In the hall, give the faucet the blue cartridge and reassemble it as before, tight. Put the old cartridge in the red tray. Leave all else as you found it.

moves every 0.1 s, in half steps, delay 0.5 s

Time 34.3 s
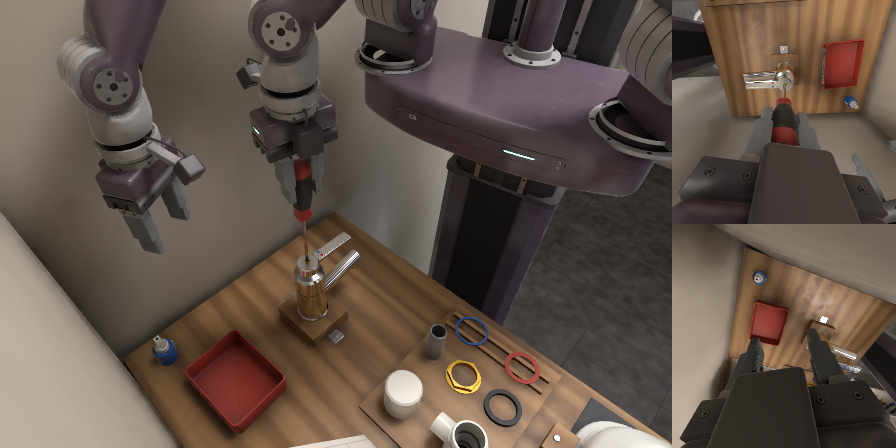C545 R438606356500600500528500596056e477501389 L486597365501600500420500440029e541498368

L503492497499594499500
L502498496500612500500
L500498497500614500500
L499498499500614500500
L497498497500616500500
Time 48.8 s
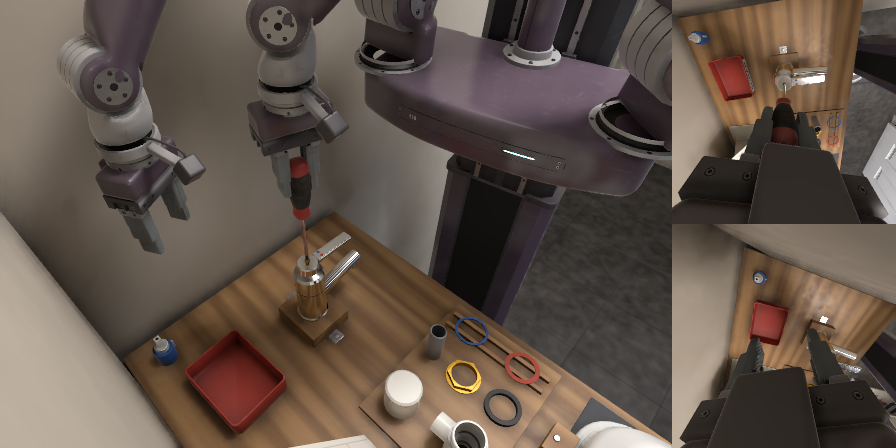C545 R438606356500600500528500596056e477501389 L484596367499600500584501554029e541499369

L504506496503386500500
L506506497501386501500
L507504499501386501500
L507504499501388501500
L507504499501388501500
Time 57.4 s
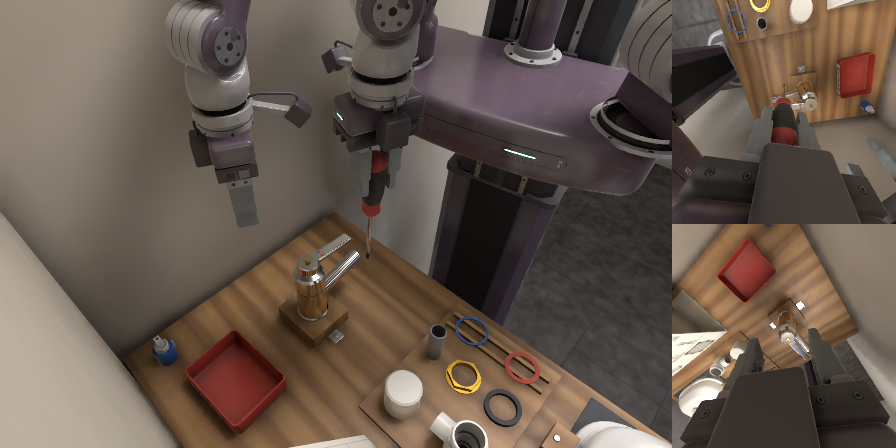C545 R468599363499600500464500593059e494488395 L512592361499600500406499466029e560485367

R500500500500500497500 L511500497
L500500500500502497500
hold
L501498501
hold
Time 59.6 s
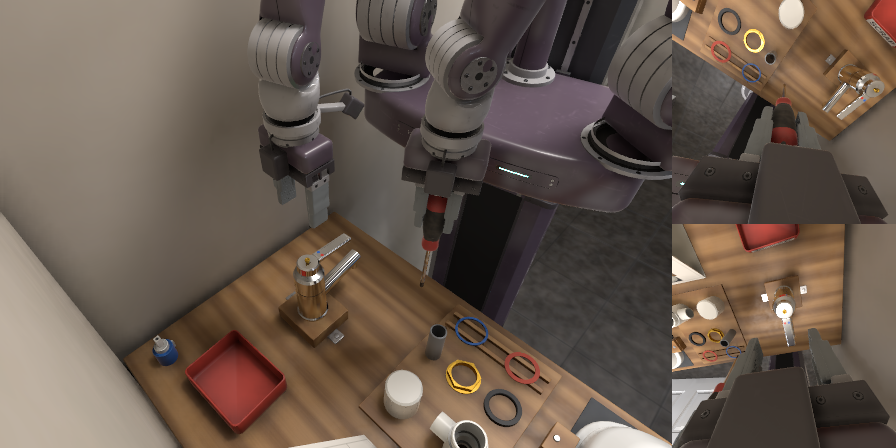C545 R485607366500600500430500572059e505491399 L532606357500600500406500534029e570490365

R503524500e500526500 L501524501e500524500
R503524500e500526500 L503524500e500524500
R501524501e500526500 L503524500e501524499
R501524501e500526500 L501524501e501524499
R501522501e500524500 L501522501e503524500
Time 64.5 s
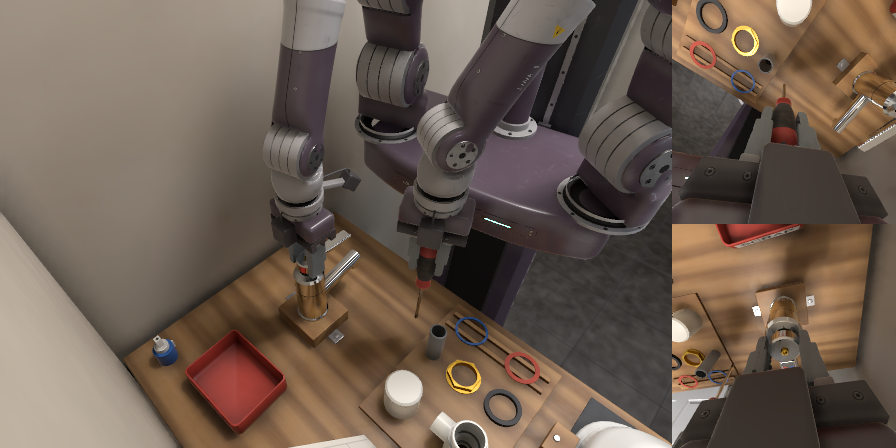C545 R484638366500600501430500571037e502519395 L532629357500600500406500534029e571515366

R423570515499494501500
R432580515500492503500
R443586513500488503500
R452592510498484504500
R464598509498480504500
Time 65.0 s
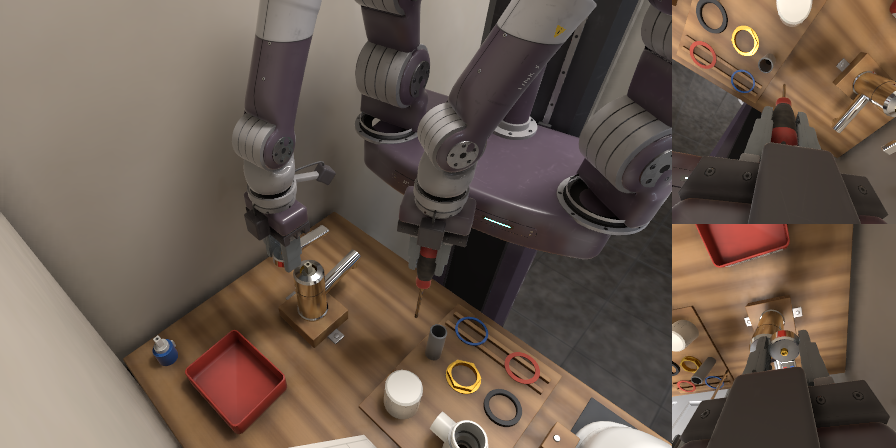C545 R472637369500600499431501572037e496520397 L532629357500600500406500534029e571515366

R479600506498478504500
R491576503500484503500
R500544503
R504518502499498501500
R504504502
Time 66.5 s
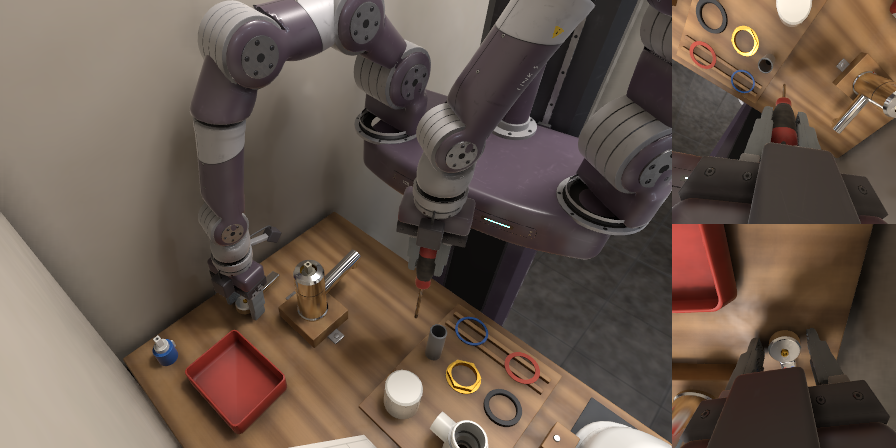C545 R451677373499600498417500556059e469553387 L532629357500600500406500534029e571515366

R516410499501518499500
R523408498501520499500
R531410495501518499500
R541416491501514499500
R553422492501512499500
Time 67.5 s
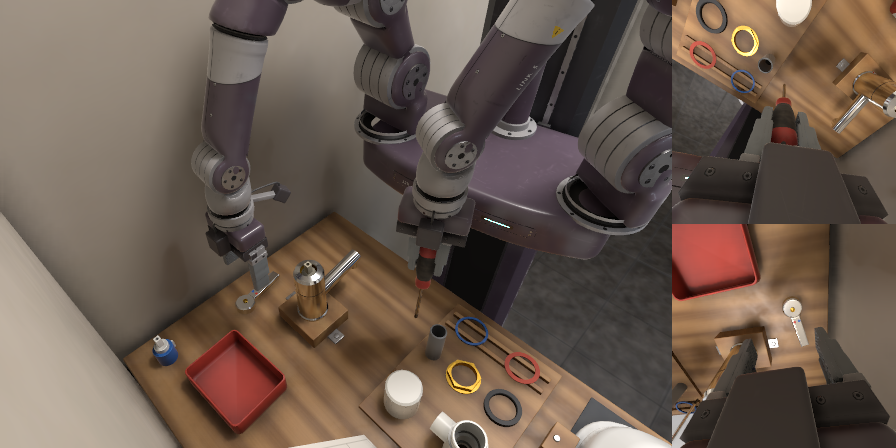C545 R457647372499600499428500569075e484528395 L531629357500600500406500534029e571515366

R554552490502502496500
R527560494
R510554499
R503542500
R501528501
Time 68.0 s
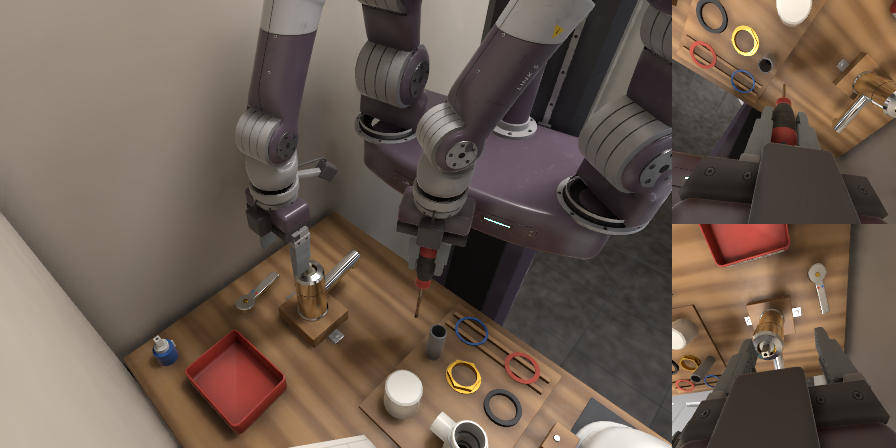C545 R477634368498600499429499571075e500518398 L532629357500600500406500534029e571515366

R503512503
hold
hold
R501500501500500500460
R501500501500500500460
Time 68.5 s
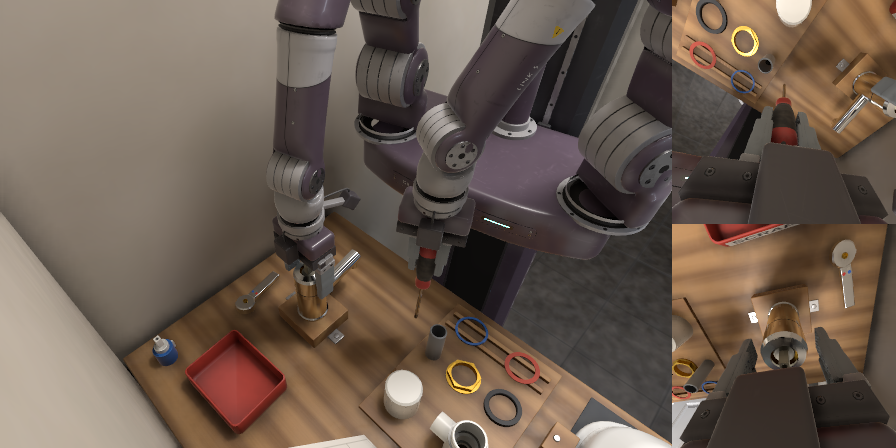C545 R484648366500600500430500572075e498526389 L531629357500600500406500534029e571515366

R501498501499500501460
R501498501499500501490
R501496501500500500490
R501490501500500500490
R501482501
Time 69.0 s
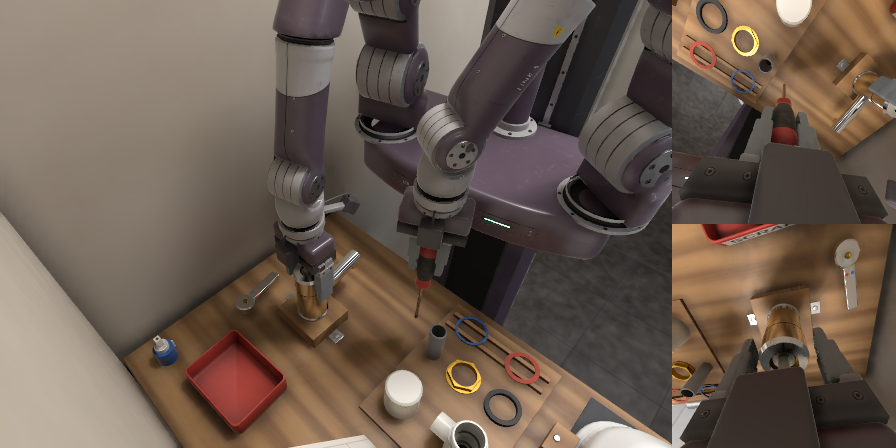C545 R484650367500600500430500572055e497527388 L532629357500600500406500534029e571515366

R501474501
R501464501
R501434501
R503420489500504500500
R508442459501516499500
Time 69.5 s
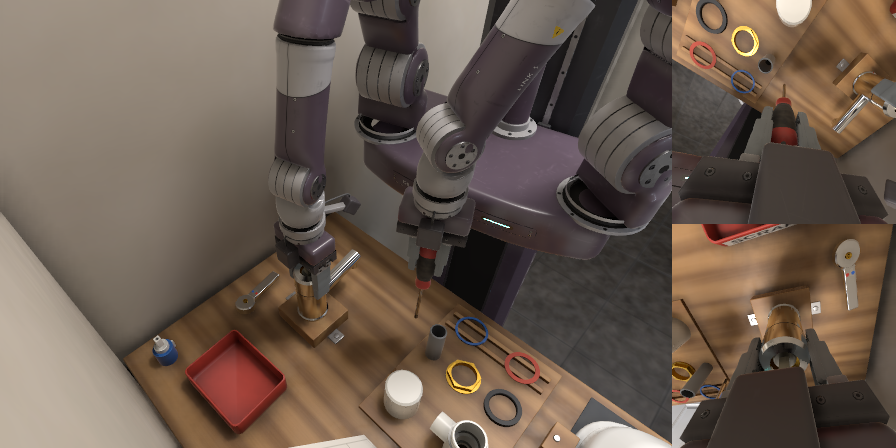C545 R484650366500600500430500572054e498527388 L531629357500600500406500534029e571515366

R512476431501524499500
R512512417500528500500
R511540418500530500500
R511556427497532500500
R510566435497534500500
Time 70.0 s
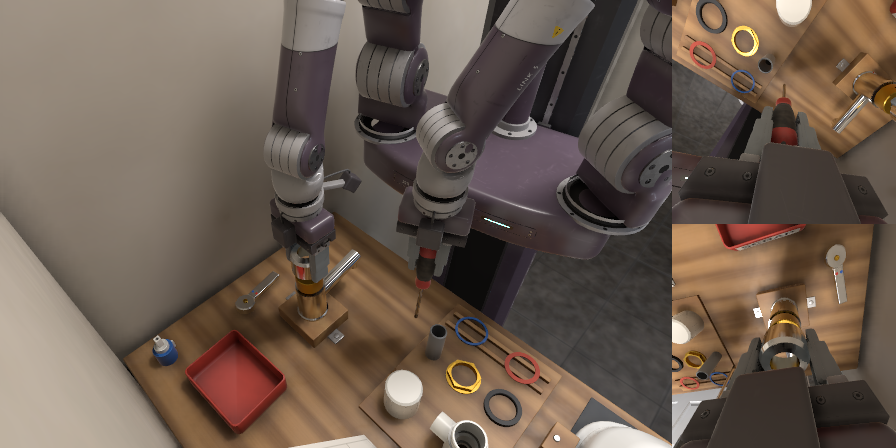C545 R484636365500600499431500572054e503519396 L532629357500600500406500534029e571515366

R510574447497536500500
R507580455496538501500
R507584463496540501500
R505588473497540500500
R505592485497542500500
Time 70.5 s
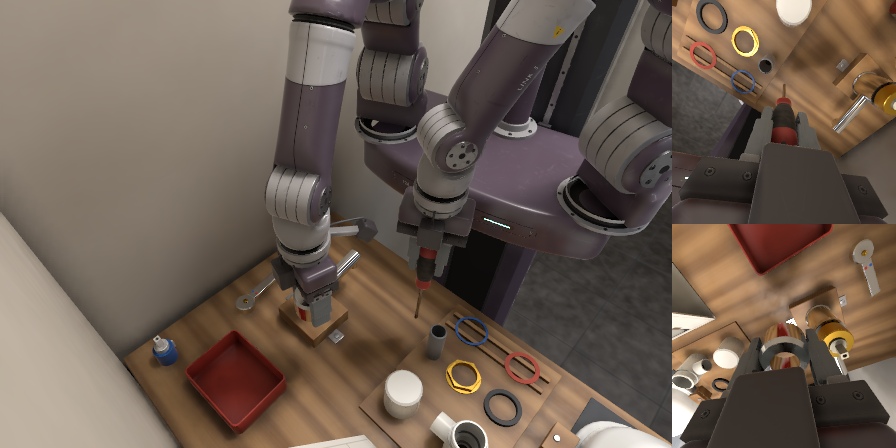C545 R487641345500600501453499588054e503527382 L532629357500600500406500534029e571515366

R503584492497536500500
R501558499499520501500
R501530501
hold
hold
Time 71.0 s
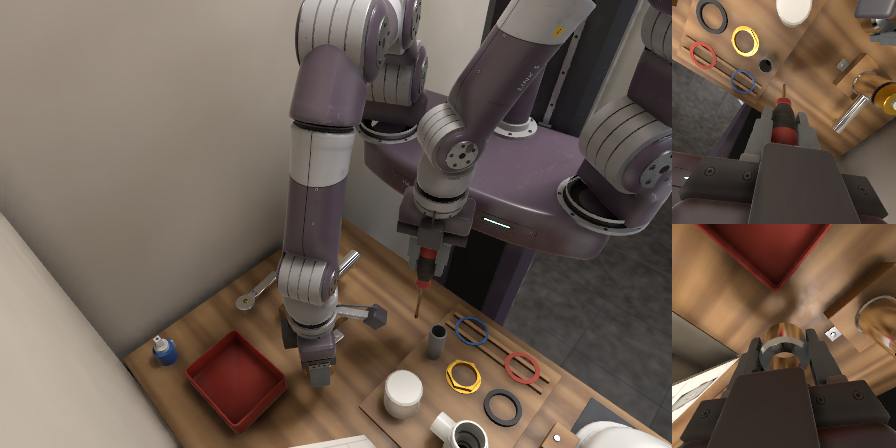C545 R488663333500600501488499599054e501546366 L532629357500600500406500534029e571515366

hold
R501500501500500500521
hold
hold
hold
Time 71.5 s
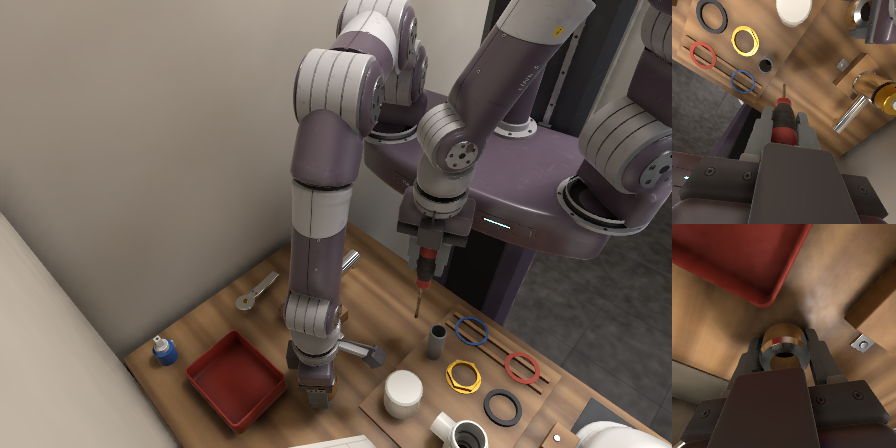C545 R489677332500600500505500600054e500557362 L532629357500600500406500534029e571515366

R500496503
R500466503
R501428501500502500494
R500414511500526500500
R498422524499556499500
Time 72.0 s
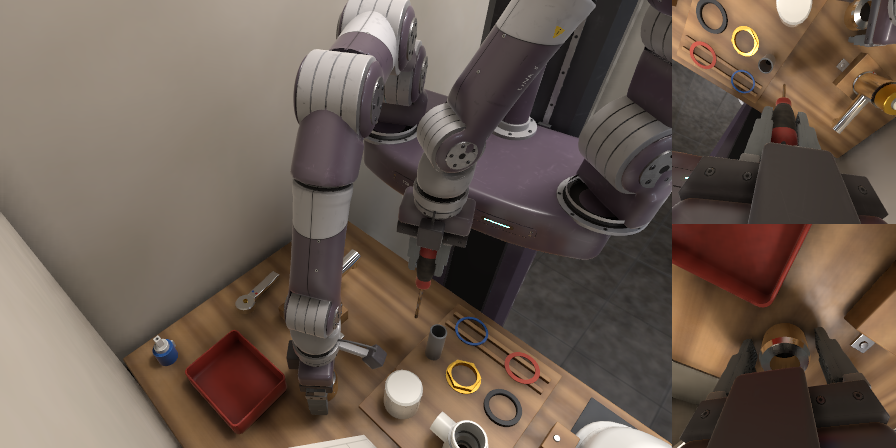C545 R489677332500600500505500600075e500557362 L532629357500600500406500534029e571515366

R496432537499570499500
R494440547501574499500
R494448552501576499500
R496452556500576500500
R495456559501576499500
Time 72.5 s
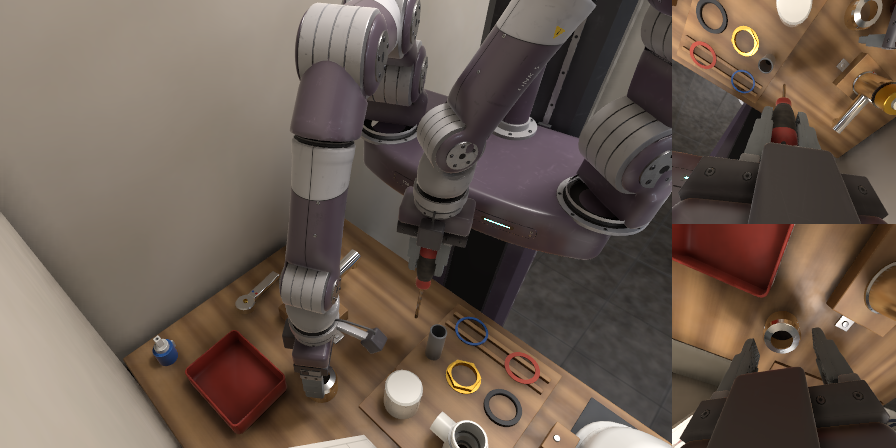C545 R488662334500600500519500598069e501547366 L532629357500600500406500534029e571515366

R494458561501576499500
R493464562503576500500
R494470563503576500500
R494486561500574500500
R494506558500572500500
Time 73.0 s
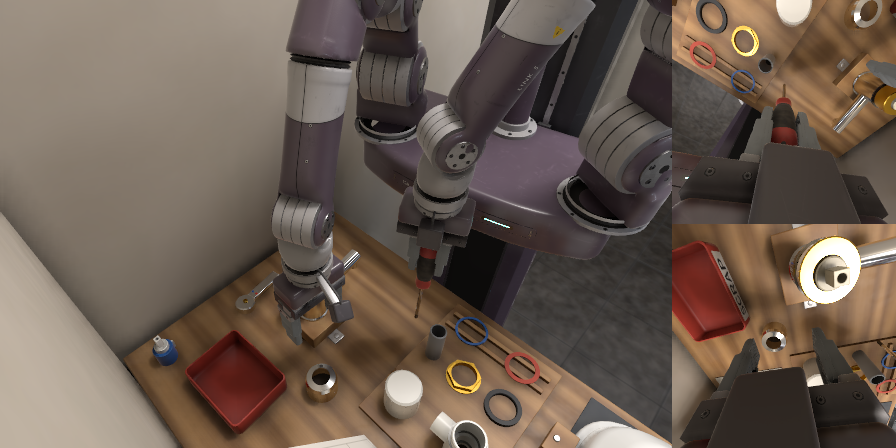C545 R487648347500600499579501562069e501531379 L532629357500600500406500534029e571515366

R496520537501550499500
R498528513
R501532501501502501500
R501532499
R501520501
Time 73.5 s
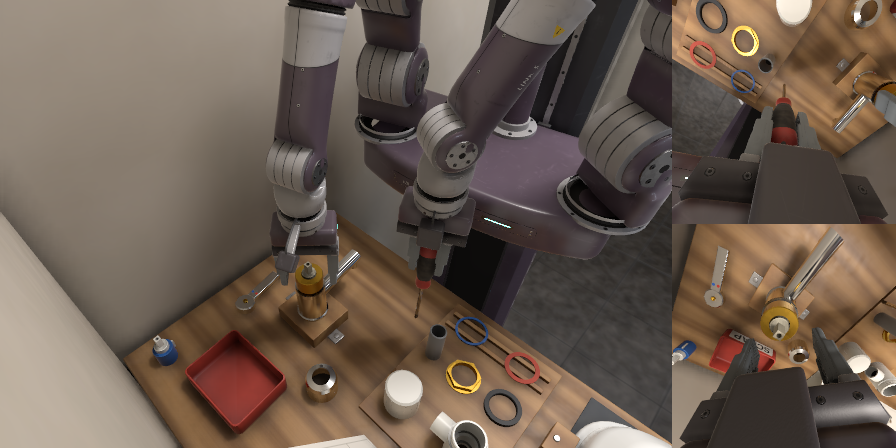C545 R485641363500600499600500494069e502522391 L532629357500600500406500534029e571515366

hold
R501498501
hold
R501498501500500500460
R501498501500500500460
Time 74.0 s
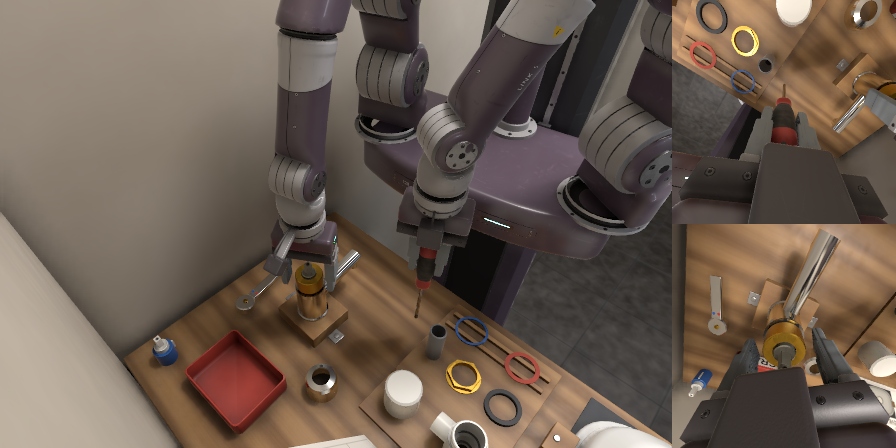C545 R484649366500600500598500479069e498526389 L532629357500600500406500534029e571515366

R503498500500500500460
R501498501500500500490
R501498501500498500490
R503498500500462500490
R503498500500416500500
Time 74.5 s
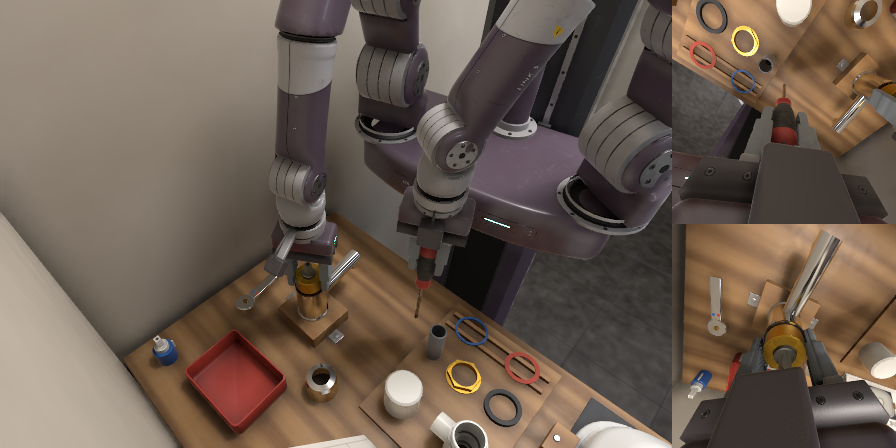C545 R484649367500600500598500479047e498527388 L532629357500600500406500534029e571515366

R503498500500392500500
R503498500501388501500
R503498500501388501500
R503498500501388501500
R501498501500388503500
R501498501500388503500
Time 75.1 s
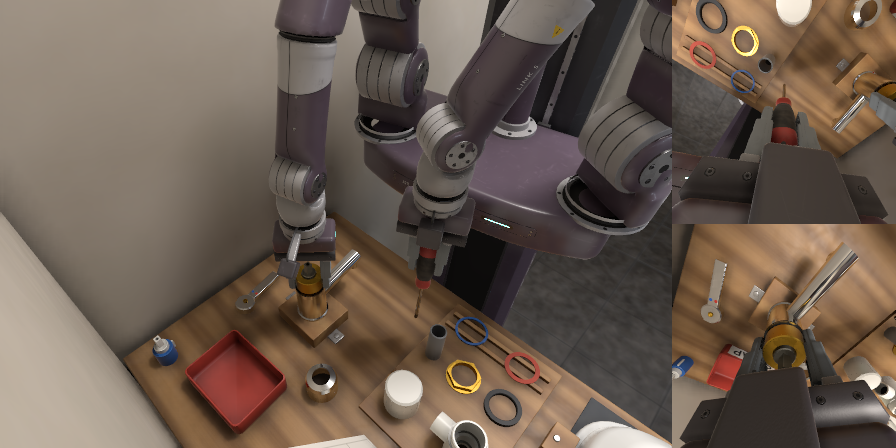C545 R484649367500600500599500511047e498527388 L531629357500600500406500534029e571515366

R501498501500388503500
R501498501499388501500
R501498501500390500500
R501498501500388503500
R501498501500388503500
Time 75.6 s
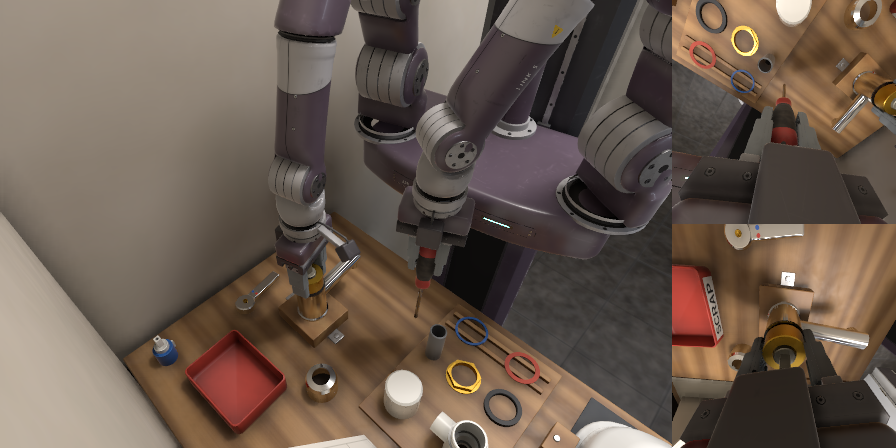C545 R484649367500600500537500593047e498527388 L531629357500600500406500534029e571515366

R501498501501388501500
R501498501501388501500
R501498501501388501500
R500498503501388501500
R500498503500388503500
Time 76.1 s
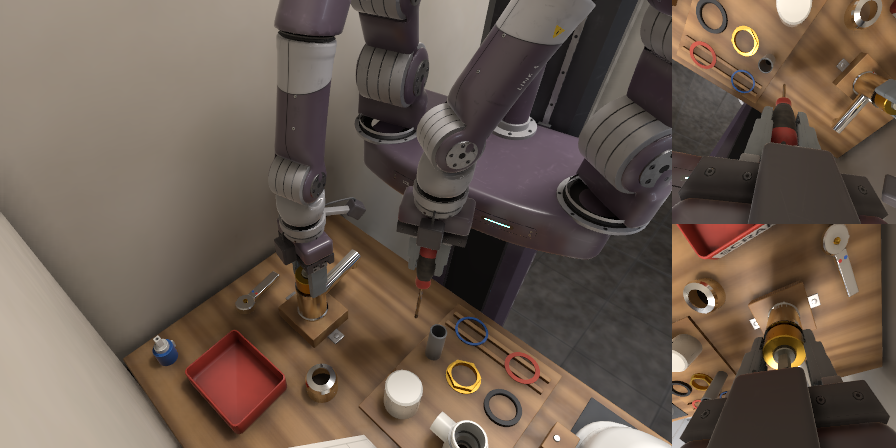C545 R484649367500600500436500577047e498527388 L532629357500600500406500534029e571515366

R500498503500388503500
R500498503500388503500
R500498500500388503500
R500498500500388503500
R500498500500388503500
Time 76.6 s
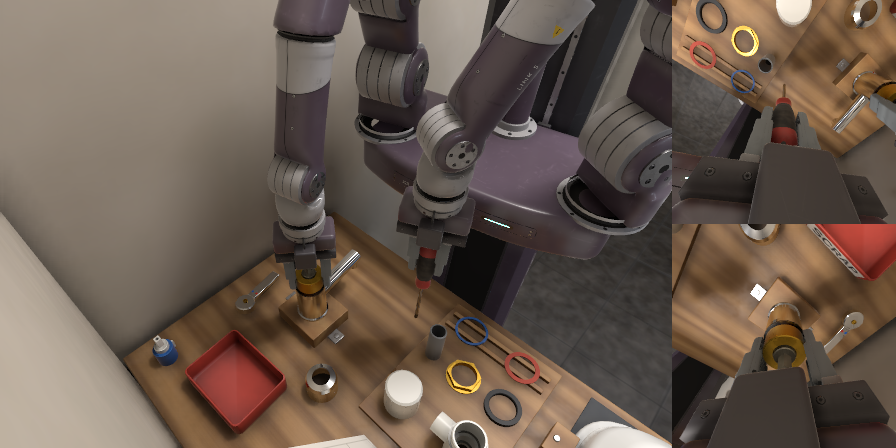C545 R484649367501600500402501480047e498527388 L532629357500600500406500534029e571515366

R500498500500388503500
R500498500499388501500
R500498500499392501500
R500498500499426501500
R500498500499472501500
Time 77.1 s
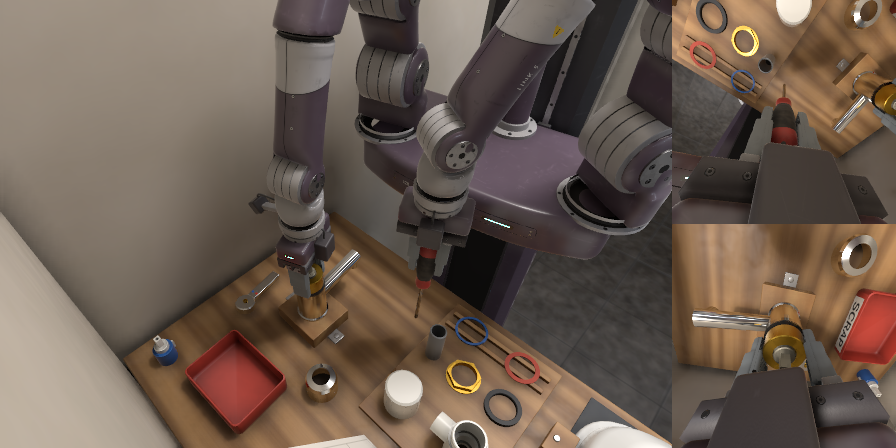C545 R484649367501600500471501404047e498527388 L532629357500600500406500534029e571515366

hold
hold
R501498501499550501510
R501498501499600501500
R501500501499616501500
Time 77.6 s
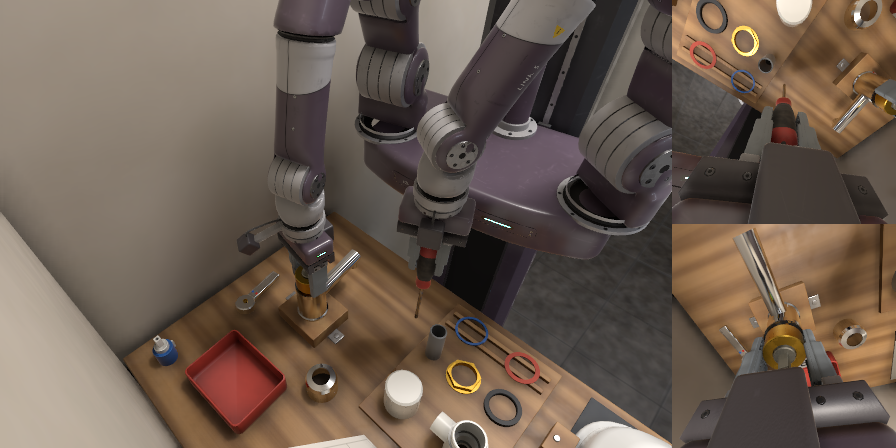C545 R484649367500600501562500421047e498527388 L532629357500600500406500534029e571515366

R501500501499616501500
R501498501500616500500
R503498500499616499500
R503498500499616499500
R503498503500616500500
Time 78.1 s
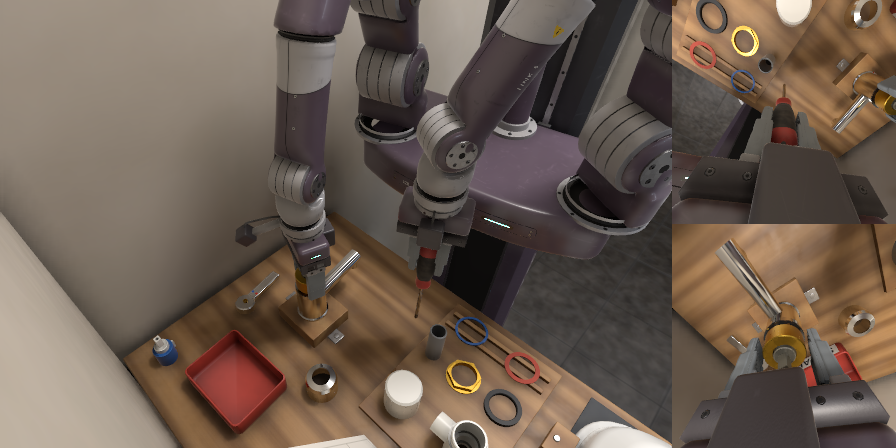C545 R484649367500600501530500405057e498527388 L532629357500600500406500534029e571515366

R501498501500616500500
R501498501500616500500
R501500501500616500500
R501500501499616499500
R501498501499616499500
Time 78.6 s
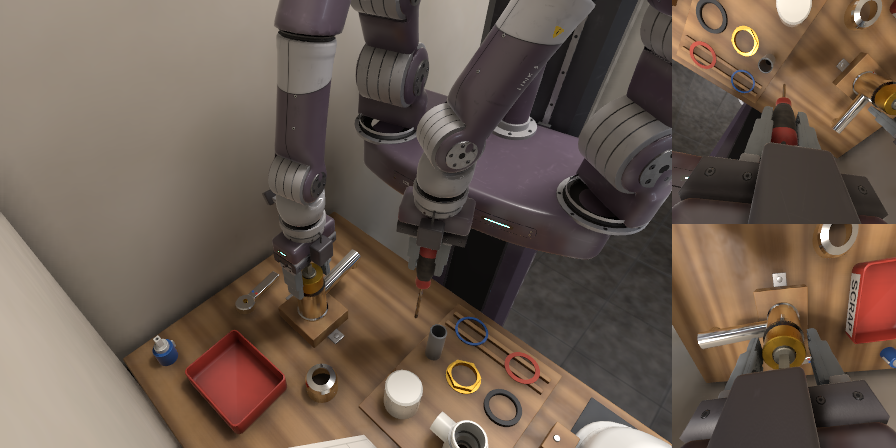C545 R484649366500600500428500431057e498527388 L532629357500600500406500534029e571515366

R501498501500616500500
R503498500500616500500
R503498500499616499500
R501498501499616499500
R501498501500616500500
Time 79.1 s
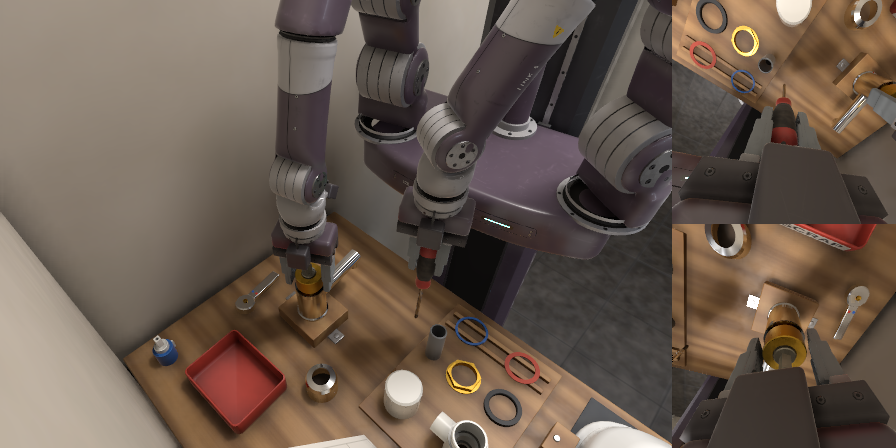C545 R484649367500600500406500535057e498527388 L532629357500600500406500534029e571515366

R501498501500616500500
R501498501499616501500
R501500501499616501500
R503500500499616499500
R501498499499616499500
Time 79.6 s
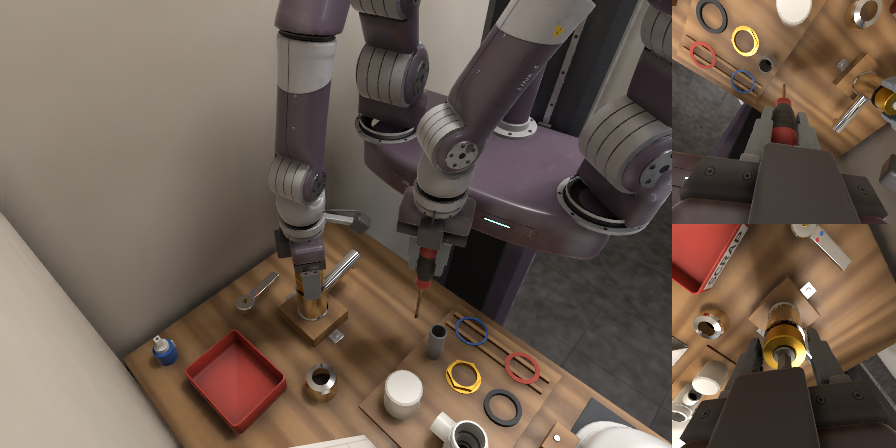C545 R484649367500600500491500600057e498527388 L532629357500600500406500534029e571515366

R500498500500600500460
R501498501500516500460
R501498501500428500460
R501498501500390500490
R501498501499384501490
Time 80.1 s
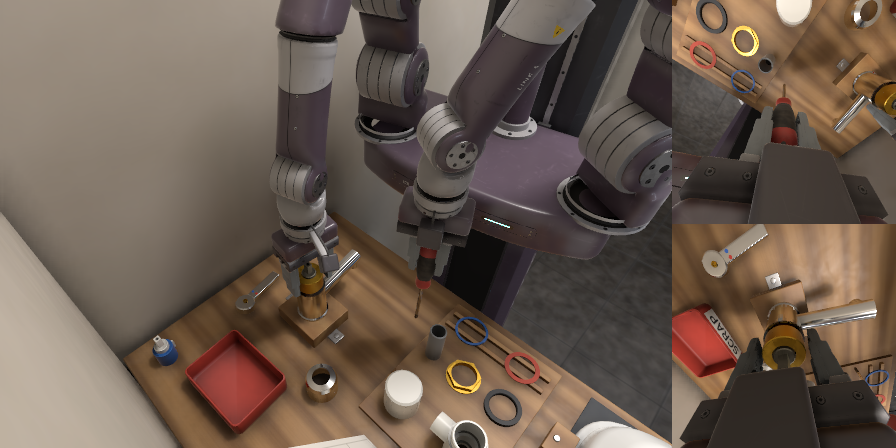C545 R485649367500600500586500552057e498527388 L532629357500600500406500534029e571515366

R501498501500384503490
R501498501501382501500
R501498501501382501500
R501498501500384500500
R501498501500384500500
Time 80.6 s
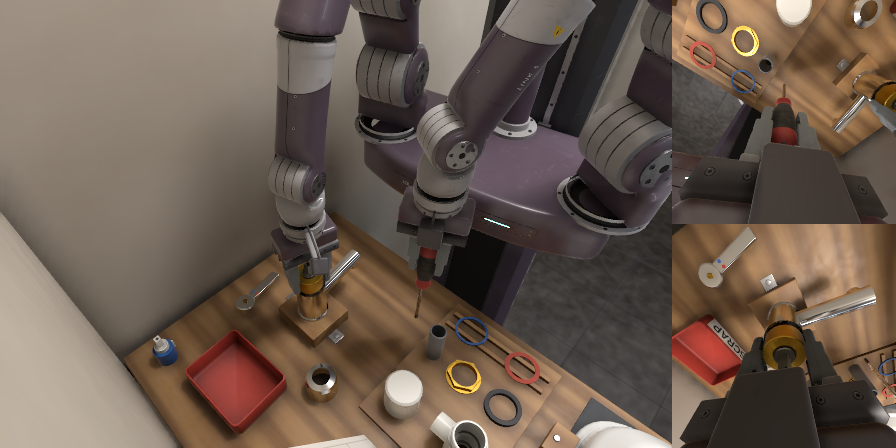C545 R484649367500600500581500558047e498527388 L532629357500600500406500534029e571515366

R501498501500386500500
R501498501501384501500
R501498501500384503500
R501498501500384503500
R501498501501384501500
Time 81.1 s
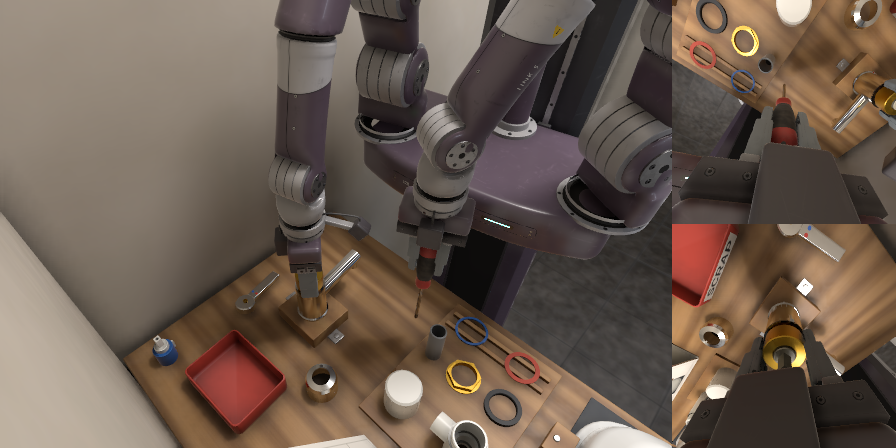C545 R484649367500600500483500598047e498527388 L532629357500600500406500534029e571515366

R501498501501384501500
R501498501501382501500
R501498501500382503500
R501498501500384503500
R501498501500384503500
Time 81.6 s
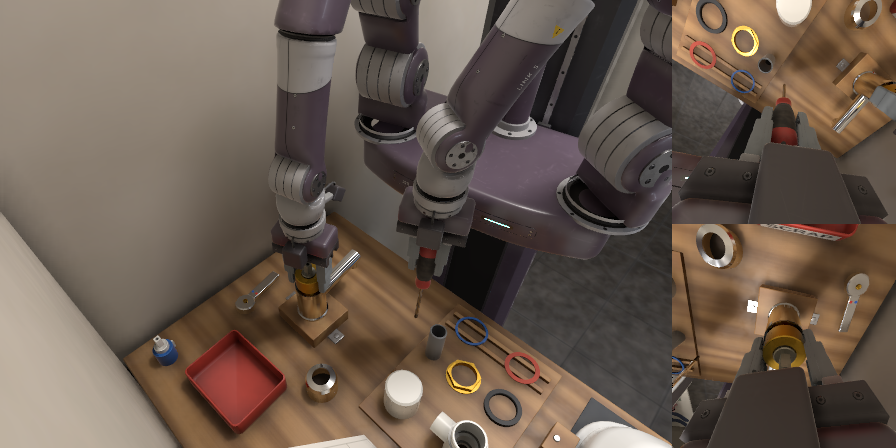C545 R484649367500600500404500528047e498527388 L531629357500600500406500534029e571515366

R501498501500384503500
R501498501500384503500
R501498501499384501500
R501498501499384501500
R501498501499392501500
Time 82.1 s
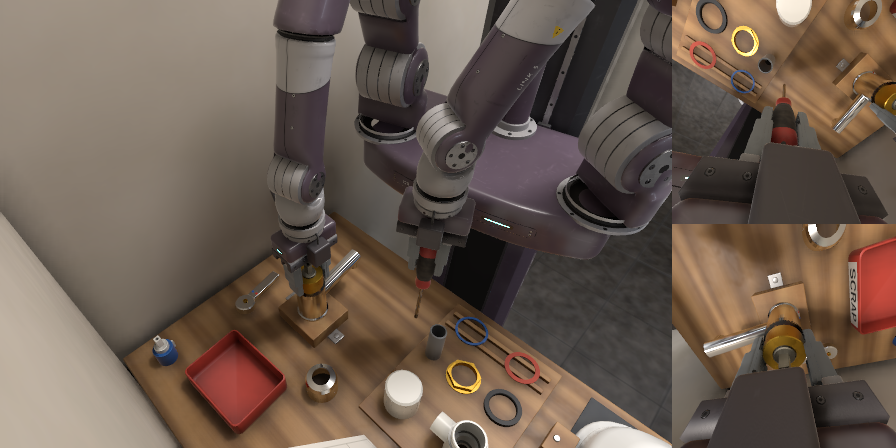C545 R484649367501600500433501426047e498527388 L531629357500600500406500534029e571515366

R501498501499434501500
R501498501499478501500
hold
hold
R501498501500550500510
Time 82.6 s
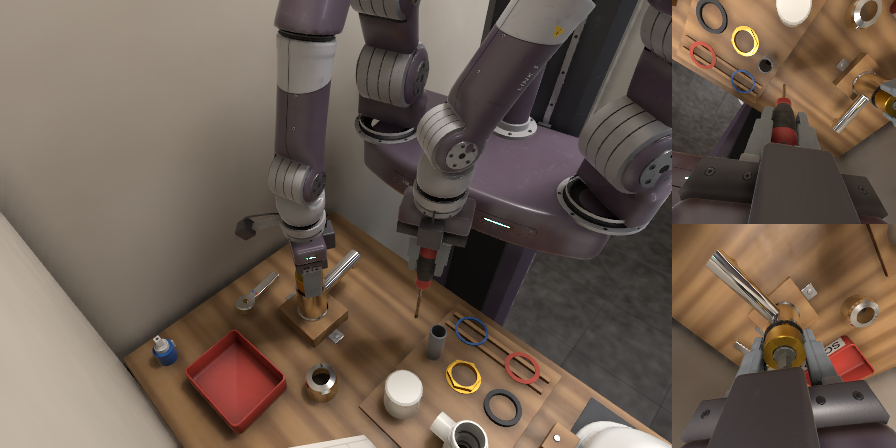C545 R484649367500600501538500407047e498527388 L532629357500600500406500534029e571515366

R501498501499600499500
R501498501497616500500
R501498501500616500500
R503498500500616500500
R501498499500616500500
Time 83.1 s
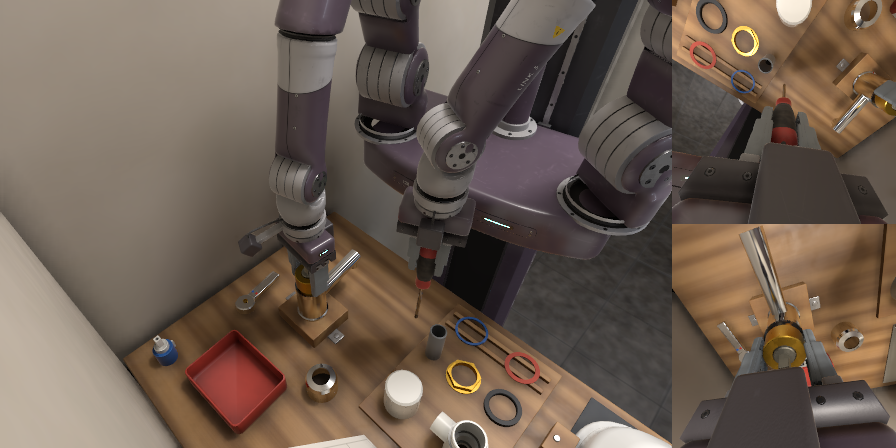C545 R484649367500600500563500423047e498526388 L532629357500600500406500534029e571515366

R501498501500616500500
R501498501500616500500
R501500501499616499500
R501500501499616499500
R501498501500616500500
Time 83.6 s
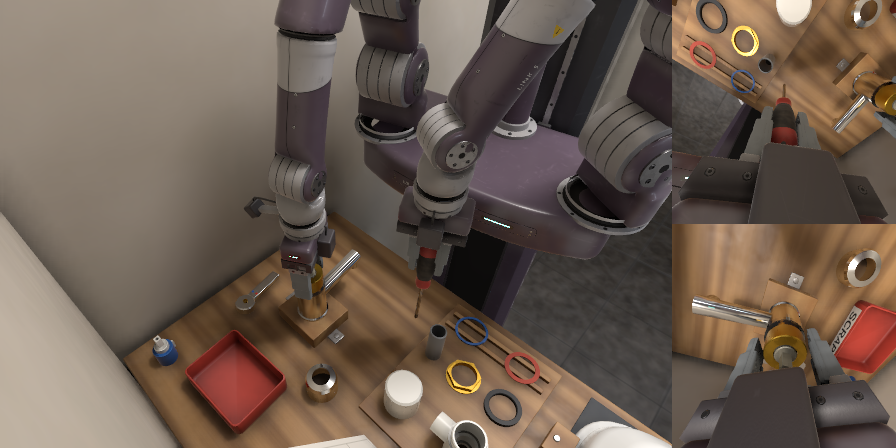C545 R484649367500600500465500406057e498526388 L532629357500600500406500534029e571515366

R503498500500616500500
R503498500499616499500
R501498501499616499500
R501498501500616500500
R501498501500616500500
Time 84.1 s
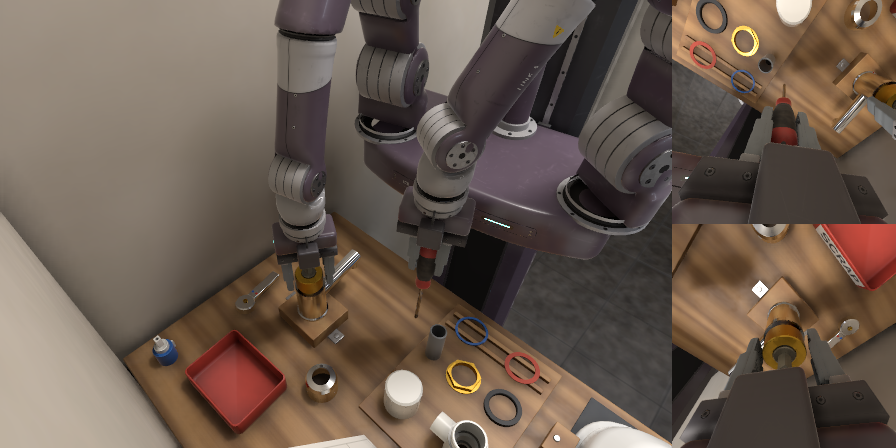C545 R484649367500600500400500491057e498527388 L532629357500600500406500534029e571515366

R501498501500616500500
R501498501499616499500
R503500500497616500500
R501500501500616500500
R501498501500616500500
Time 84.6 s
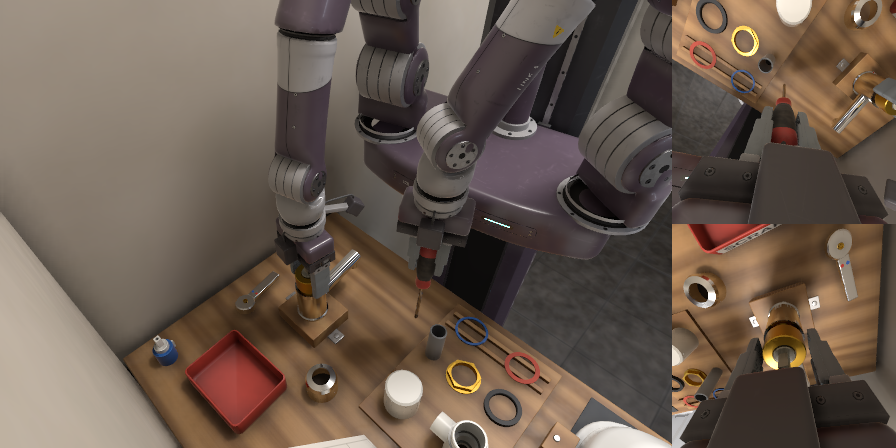C545 R484649367500600500448500586057e498526388 L532629357500600500406500534029e571515366

R500498500500616500500
R503498500499616499500
R501498501499600501460
R501498501499516501460
R503498500500428500460
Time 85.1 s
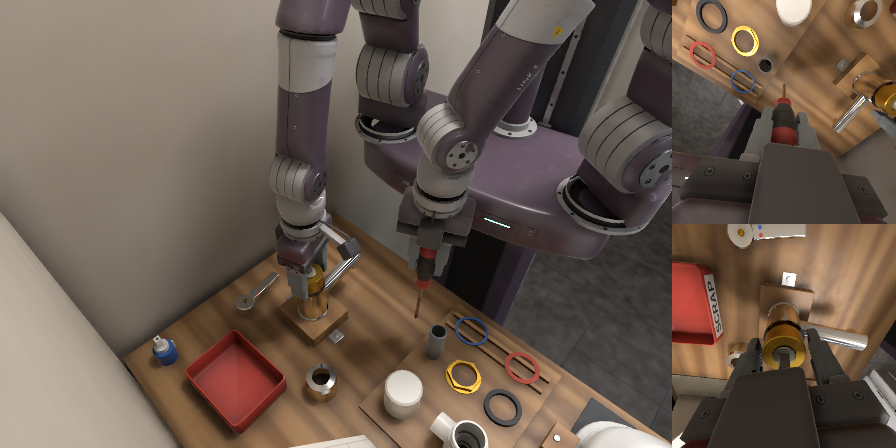C545 R484649367500600500555500584057e498527388 L532629357500600500406500534029e571515366

R501498501501390501490
R501498501501382501490
R503498500501382501490
R503498500500384500500
R503498500500384500500
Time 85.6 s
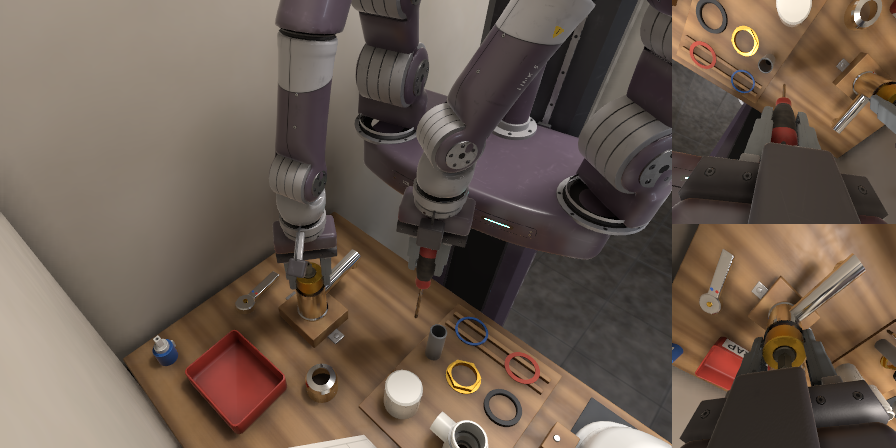C545 R484649367500600500598500520047e498526389 L532629357500600500406500534029e571515366

R501498501501384501500
R501498501501384501500
R501498501501384501500
R501498501500384503500
R501498501500384503500
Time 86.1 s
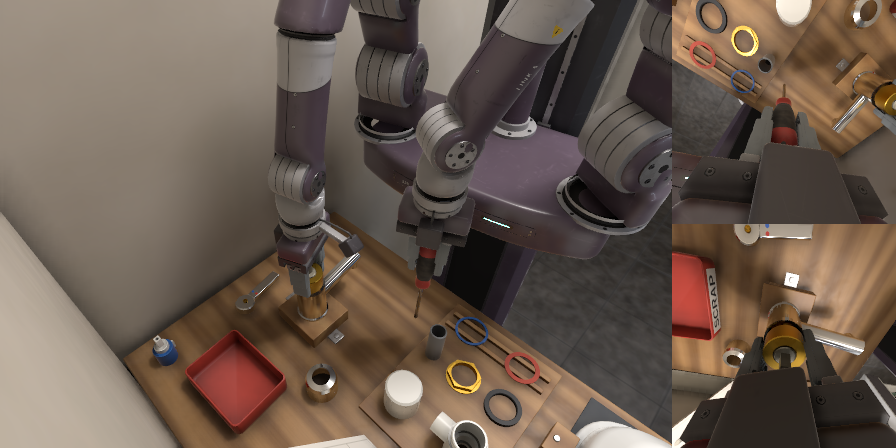C545 R484649367500600500528500596047e498526388 L531629357500600500406500534029e571515366

R501498501501384501500
R501498501501382501500
R501498501501384501500
R501498501500384503500
R501498501500384503500
